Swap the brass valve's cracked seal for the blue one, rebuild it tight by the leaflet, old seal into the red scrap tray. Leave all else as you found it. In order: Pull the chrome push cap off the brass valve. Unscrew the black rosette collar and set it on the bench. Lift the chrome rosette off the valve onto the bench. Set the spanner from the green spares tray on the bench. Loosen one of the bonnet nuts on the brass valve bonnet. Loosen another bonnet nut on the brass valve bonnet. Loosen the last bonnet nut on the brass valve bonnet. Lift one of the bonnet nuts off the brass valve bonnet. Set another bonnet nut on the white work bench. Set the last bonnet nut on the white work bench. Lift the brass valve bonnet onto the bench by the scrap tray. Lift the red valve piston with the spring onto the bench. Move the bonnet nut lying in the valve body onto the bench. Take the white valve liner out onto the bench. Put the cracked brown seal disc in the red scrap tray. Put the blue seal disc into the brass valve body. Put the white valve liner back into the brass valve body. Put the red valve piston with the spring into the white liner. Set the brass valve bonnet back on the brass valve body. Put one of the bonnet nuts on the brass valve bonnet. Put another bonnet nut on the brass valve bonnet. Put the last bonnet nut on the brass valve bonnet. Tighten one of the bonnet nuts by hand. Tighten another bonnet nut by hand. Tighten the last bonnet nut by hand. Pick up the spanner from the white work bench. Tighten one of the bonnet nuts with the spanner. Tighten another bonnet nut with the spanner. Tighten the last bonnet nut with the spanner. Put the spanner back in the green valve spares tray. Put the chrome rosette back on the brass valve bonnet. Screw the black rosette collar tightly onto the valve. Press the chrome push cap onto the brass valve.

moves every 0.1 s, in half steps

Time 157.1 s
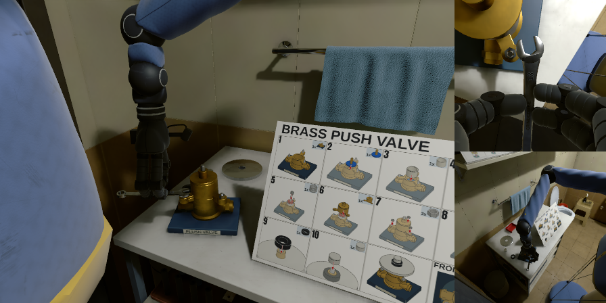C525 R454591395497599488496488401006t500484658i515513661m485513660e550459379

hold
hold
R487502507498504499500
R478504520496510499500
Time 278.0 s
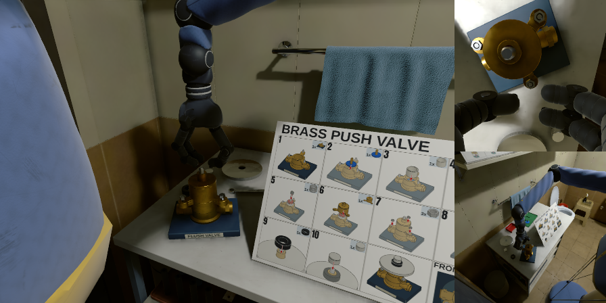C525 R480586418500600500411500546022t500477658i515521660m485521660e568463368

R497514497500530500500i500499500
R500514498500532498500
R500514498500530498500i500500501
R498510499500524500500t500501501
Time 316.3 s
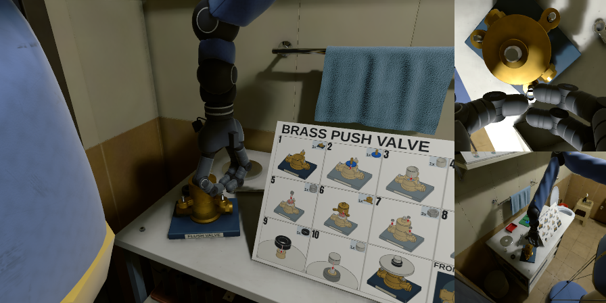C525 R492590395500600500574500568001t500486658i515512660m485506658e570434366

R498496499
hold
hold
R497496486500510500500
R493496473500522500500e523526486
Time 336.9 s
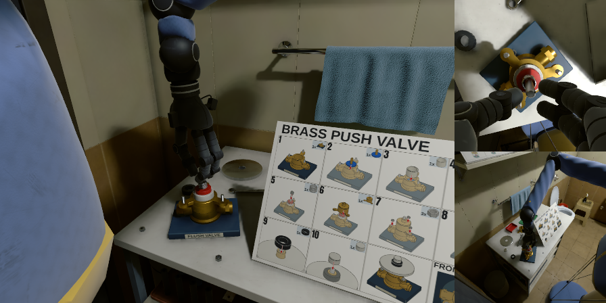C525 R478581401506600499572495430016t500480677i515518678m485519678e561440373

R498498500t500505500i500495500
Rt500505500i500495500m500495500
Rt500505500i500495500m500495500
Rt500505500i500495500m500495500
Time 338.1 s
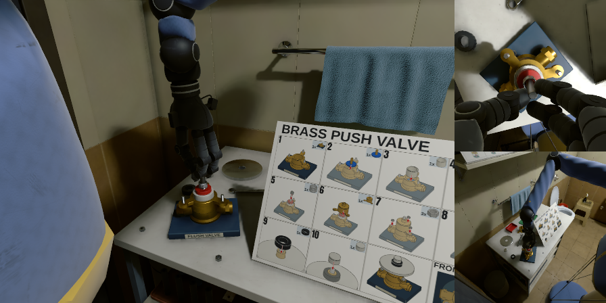C525 R478581402506600499572495430000t500489676i515514679m485506676e561440373

hold
R498496499
R498494499
R498492499
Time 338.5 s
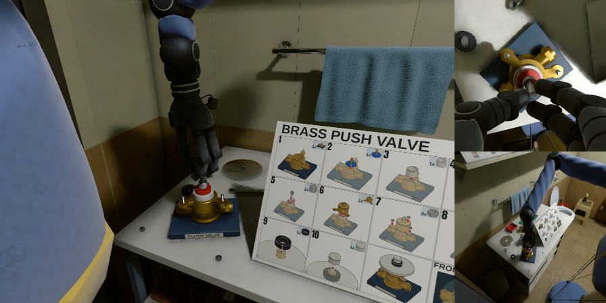C525 R478580402506600499572495430000t500489676i515514679m485506676e561440373

R498488499
R496480499
R496470499
R498454499
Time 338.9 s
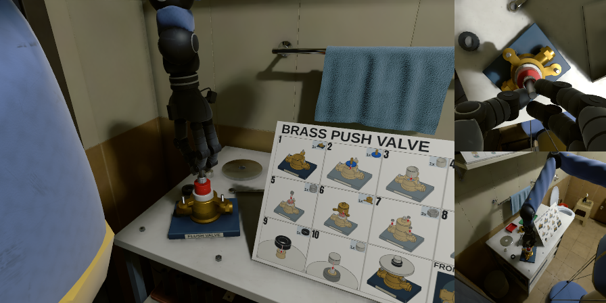C525 R477575401506600499572495430000t500489676i515514679m485506676e561437372

R498444499
R498452500
R498468499
R498484499
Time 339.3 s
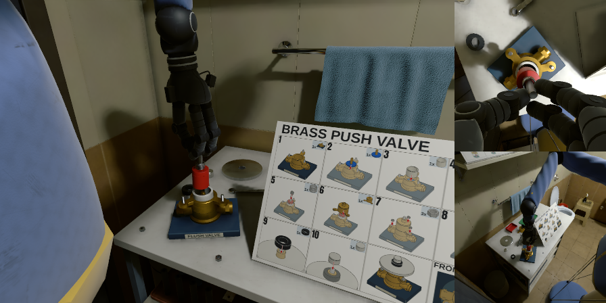C525 R478567401506600499572495430000t500489676i515514679m485506676e562431370

R498492500
hold
hold
R498498515e493498504
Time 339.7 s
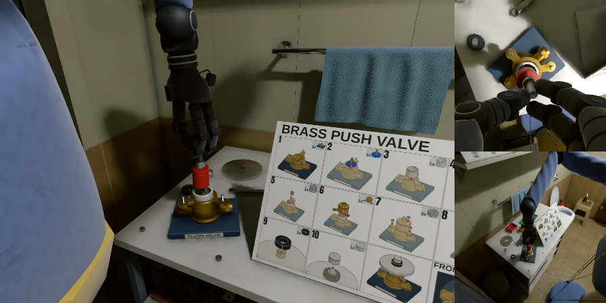C525 R478567402506600499572495430000t500489676i515514679m485506676e562430370

R500498535e485498508
R500496560500500498500
R502498576
R502498584500500498500
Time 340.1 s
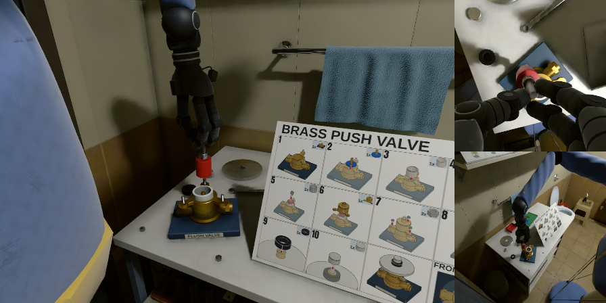C525 R478567416507600498572494430000t500489676i515514679m485506676e558430373

R506500583
R504514575501500498500
R501534570501500496500
R499558562e451540528
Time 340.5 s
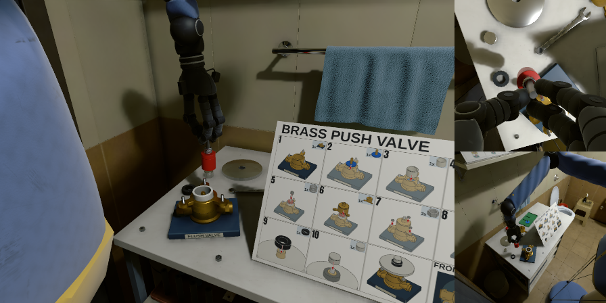C525 R479572433508600496571491430000t500489676i515514679m485506676e550434378

R499576554501500496500t500505498i500490496
R500574543
R499562531
R500550516
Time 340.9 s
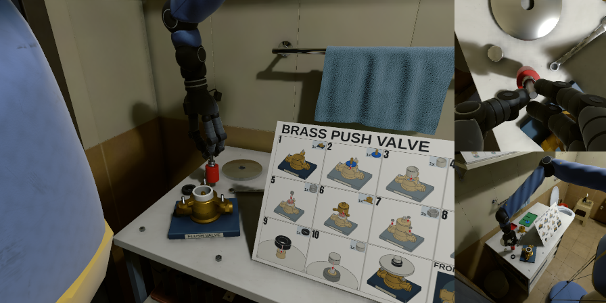C525 R480588442510599496571490430000t500489676i515514679m485506676e541444383

R497540505
R496526499
R497516497t500504499i500492497
Rt500501500i500497499
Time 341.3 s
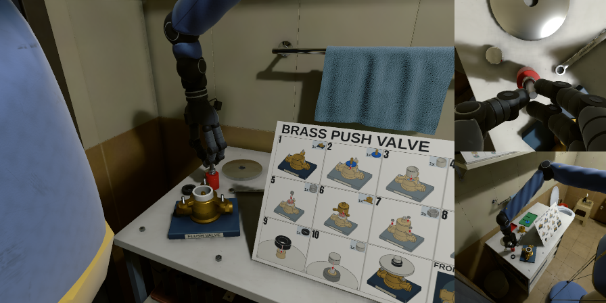C525 R480594442510599497571490430000t500488676i515514678m485506676e540449383

Rt500499500i500501500m500501500
Rt500498500i500502500m500503500
Rt500497500i500503500m500504500
Rt500496500i500504500m500505501
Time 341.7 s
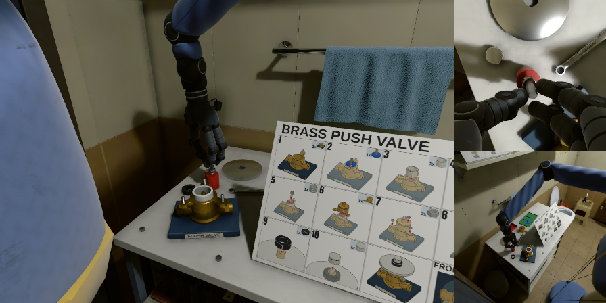C525 R480594442510599497571491430005t500486677i515517679m485509676e540449383

Rt500491499i500507499m500510501
Rt500493500i500504500m500510502
Ri500502500m500508501
hold
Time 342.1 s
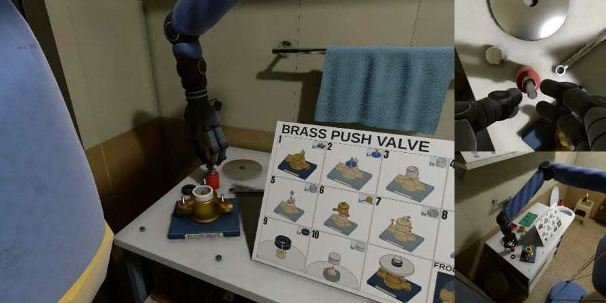C525 R480594442510599497571491430019t500478677i515521678m485519678e540449383

R498498500
hold
R498498499
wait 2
R498480499
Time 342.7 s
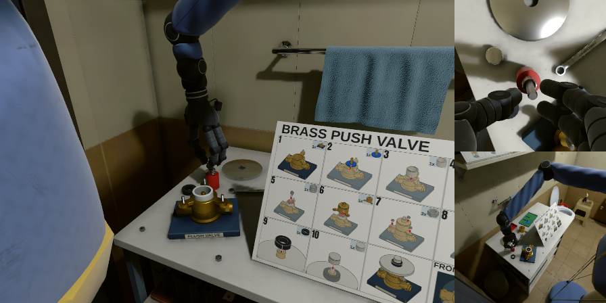C525 R480594442510599497571491430020t500478677i515521678m485520678e540449383

R496462499
R496454499
R495460497
R498476499
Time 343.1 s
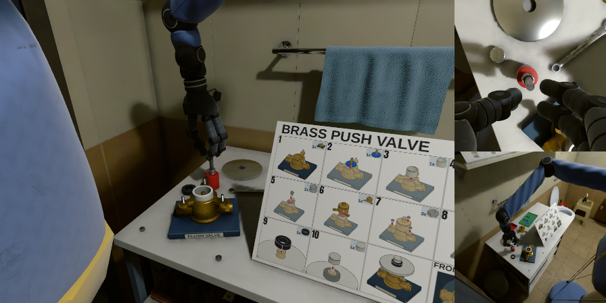C525 R480586442510599497571491430020t500478677i515521678m485520678e542444383

R498490500
hold
hold
Rm500501501
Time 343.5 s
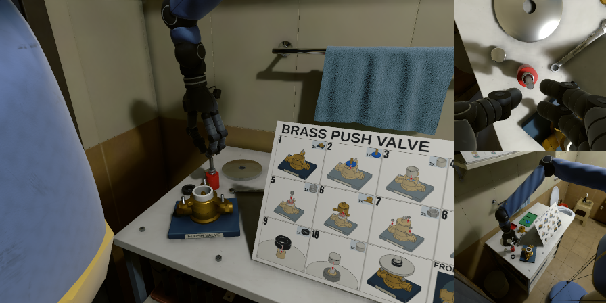C525 R480585442510599497571491430020t500478677i515521678m485520678e542443383

Rt500490504i500509503m500511504
Rt500472507i500532506m500530506
Rt500445503i500549503m500552503
Rt500445497i500557496m500552498
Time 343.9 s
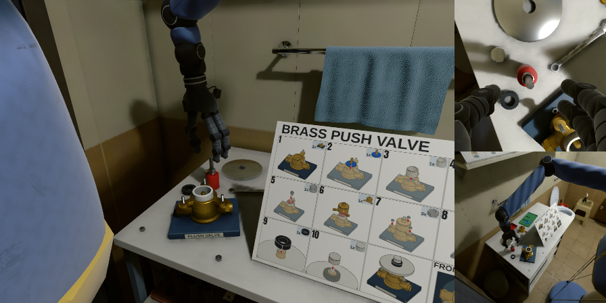C525 R480585442510599497571491430099t500437683i515559684m485559684e542443383

Rt500460494i500540494m500537495
Rt500481495i500522495m500522495
Rt500492497m500511497
hold
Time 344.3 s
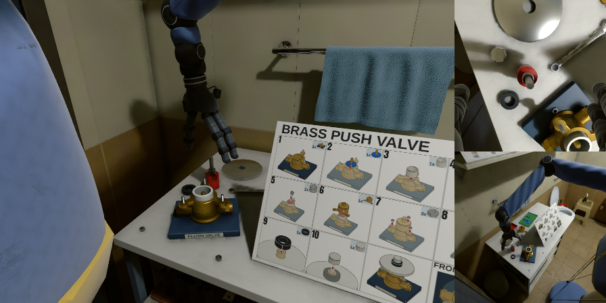C525 R480585442510599497571491430152t500409677i515590679m485589679e542443383

Rt500503499i500497499m500498499
R497498497500510500500t500511500i500489500m500489500
R497498495500520500500t500512500i500489500
R499498494500526500500t500510499i500489499m500490499
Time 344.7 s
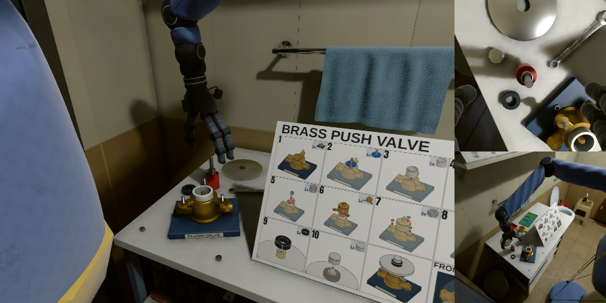C525 R480585442510599496564491424136t500420677i515579679m485579679e542444382

R499498494500528500500t500507499i500490499m500490499
R496498493500528500500t500506500i500489500m500490500
R496498491500530500500t500506500i500488500m500489500
R498498492500530500500t500506500i500488500m500488500
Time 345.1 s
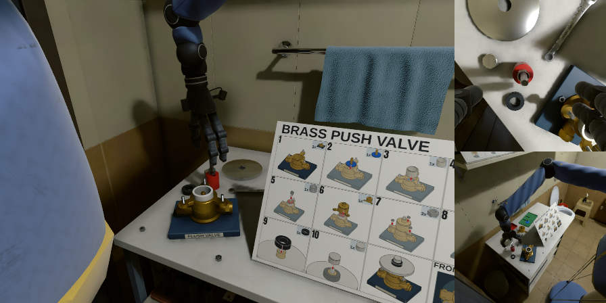C525 R480585440508599494545491411114t500428677i515565678m485566678e544447381

R498498492502528501500t500507500i500488500m500489500
R496498493502528501500t500508500i500488500m500489500
R498498492500528500500t500509500i500488500m500488500
R499496494500528500500t500509500i500488496m500488499
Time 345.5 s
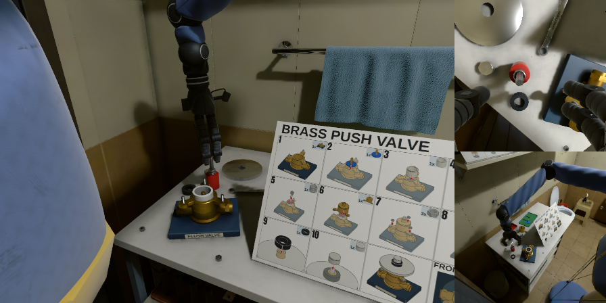C525 R480585439506600493525492404090t500438677i515550678m485551678e548450380

R498498492500528500500t500509500i500488490m500488493
R498498492500526500500t500509500i500487483m500488487
R497498495500526500500t500509500i500489487m500488484
R497498495502526500500t500511493i500490492m500490488
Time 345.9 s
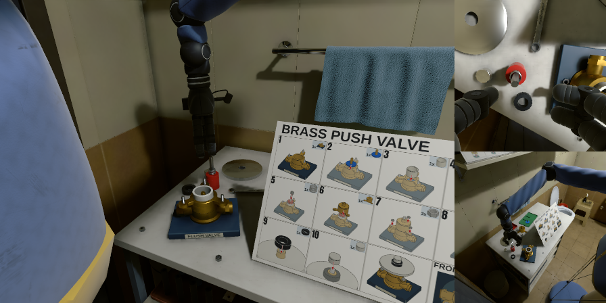C525 R480585438504600493505493400062t500449677i515533661m485534663e550453379

R499498494502526500500t500512489i500490498m500490495
R500498492500524500500t500512484i500489499m500491498
R498498492500524502500t500512488i500495500m500495500e508508498
R496498493502526501500t500509493i500496500m500495500e508504498
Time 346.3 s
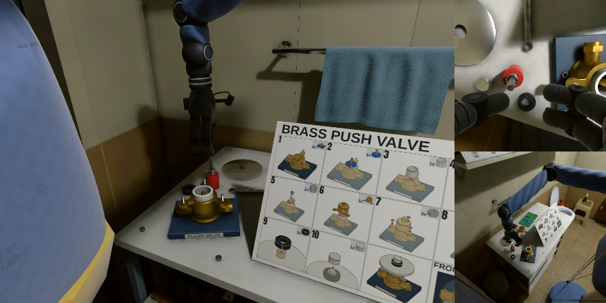C525 R480585437502600493485494401036t500466660i515523660m485526660e553455377

R499496494502526500500t500507498i500498500m500495500e504496499
R501498494500524500500t500505500e499484502
R499496494500524500500t500505500
R498498492502526500500t500503500m500500499
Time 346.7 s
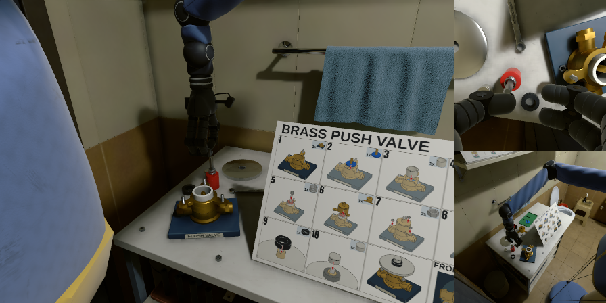C525 R480585436501600493467494406026t500473659i515522660m485521660e554453377

R501498494502526500500t500503499i500498499m500499499
R502498493500524500500t500503500i500499500m500500501
R498498492500524500500t500501499m500499500
R496498493502526500500t500503499i500498499m500497499
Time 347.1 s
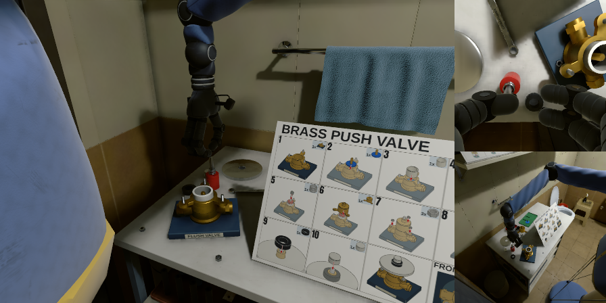C525 R481585434500600494449495414023t500475658i515521660m485521660e557455375

R499498494502524500500t500501500i500499500m500499500
R499496496500514500500t500502501i500501501m500501501
Ri500501501
Ri500501500
hold
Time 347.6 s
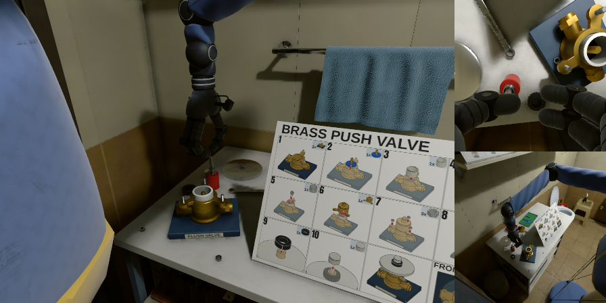C525 R481584434499600494442495419021t500478659i515521660m485521660e558457374

R498498499500502500500
R499498496502512500500
R501498494502520500500
R500498492500524500500e507510496
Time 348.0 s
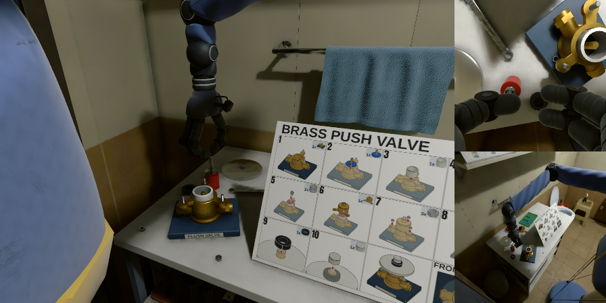C525 R481584433499600495433496426021t500478659i515521660m485521660e560458373

R498498492500526500500e505506497
R499498494501526498500e507508494
R499500494501526498500
R500502492500526500500
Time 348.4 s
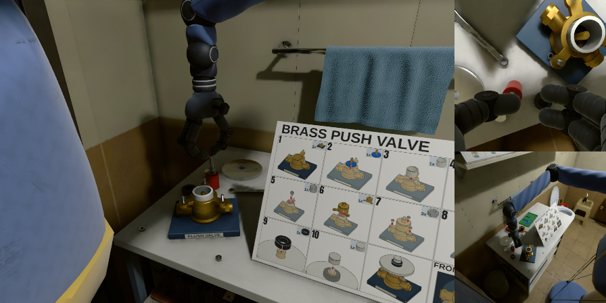C525 R481585432498600496420496440021t500478659i515521660m485521660e561459372

R501500494502528500500
R501502494502528500500
R500504492500528500500
R500502492500530498500
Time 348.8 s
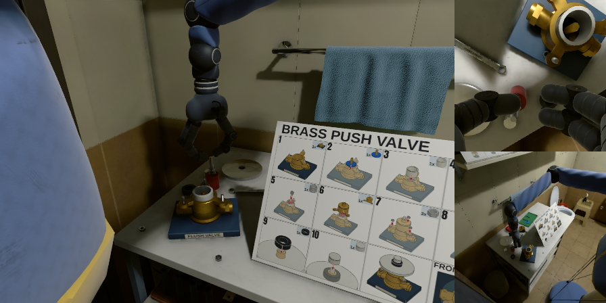C525 R482586431498600497409497459021t500478659i515521660m485521660e564463370

R499502494501530498500
R499502494501528498500
R501504494502528500500e505506497
R501504494502530500500e504490499
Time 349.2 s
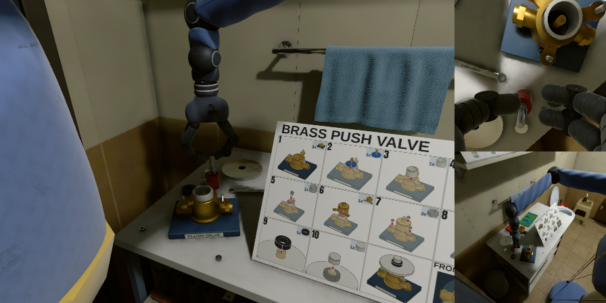C525 R483587430498600499402498481021t500478659i515521660m485521660e565465370

R500502492500530498500e499484502
R500500492500530498500e497492503
R500504492500530498500
R500504492502530500500
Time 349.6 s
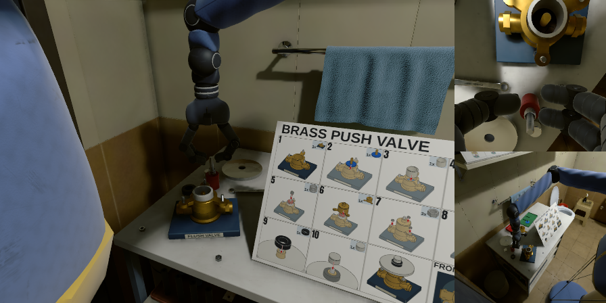C525 R483588428499600499400499504021t500478659i515521660m485521660e565463370

R500504492502528500500
R502502493500528498500
R501502494500530498500
R499502494501528498500
